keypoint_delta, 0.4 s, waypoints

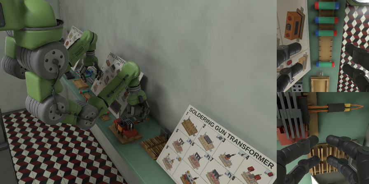R 47 671 1003, 22 98 -3, 83 -17 53, 10, tips 19 -13 146, 18 13 146, -18 13 147, -18 -13 147. L -257 633 1348, 0 100 0, -86 0 -51, 66, tips 18 41 146, 18 -41 146, -18 -41 146, -18 41 147. Base. Camera 787, 3 47 88, 100 -6 0

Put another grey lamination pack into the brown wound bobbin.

R596521462506500540512491543t500500500i500500500m500500500r500500500 L500500500496500498504500503t500500500i500499500m500500500r500500500
